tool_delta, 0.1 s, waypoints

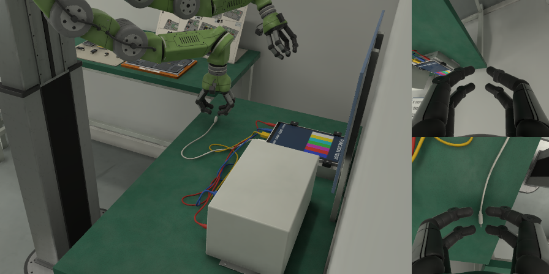R 55 720 1289, -1 100 0, -98 -1 18, 19, tips 18 -19 130, 18 16 130, -18 16 130, -18 -16 130. L 317 579 1503, 46 74 -48, 72 0 70, 20, tips 18 18 147, 18 -18 147, -18 -18 147, -18 18 146. Base. Camera 769, 2 54 84, 100 -3 0

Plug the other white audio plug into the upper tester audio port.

R493499504501500498502t500500500i500502501m500502501r500499501 L500499501499501500500t500500500i500499500m500500500r500500500 B500500500
